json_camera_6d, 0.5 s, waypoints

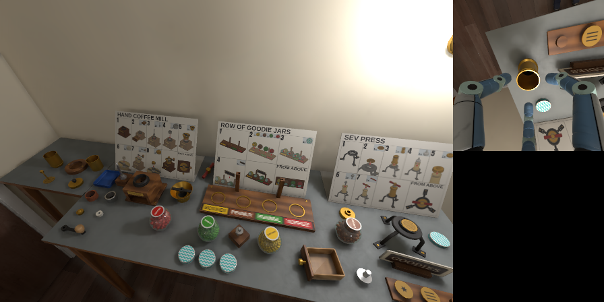R 770 342 511, -1 78 63, -58 -52 63, 66, tips 0 -41 146, 35 20 146, -36 21 146. Base. Camera 707, 0 -77 -64
{"arm": {"position": [0.770, 0.342, 0.511], "rotation": [-0.814, 0.357, -0.458, -0.580, -0.518, 0.628], "gripper": 0.066, "thumb": [0.000, -0.041, 0.146], "index": [0.035, 0.020, 0.146], "middle": [-0.036, 0.021, 0.146]}, "base": [0.000, 0.000, 0.000]}

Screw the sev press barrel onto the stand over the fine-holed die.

{"arm": {"position": [0.770, 0.351, 0.519], "rotation": [-0.820, 0.363, -0.442, -0.572, -0.523, 0.632], "gripper": 0.066, "thumb": [0.000, -0.041, 0.146], "index": [0.035, 0.021, 0.146], "middle": [-0.036, 0.021, 0.146]}, "base": [0.000, 0.000, 0.000]}
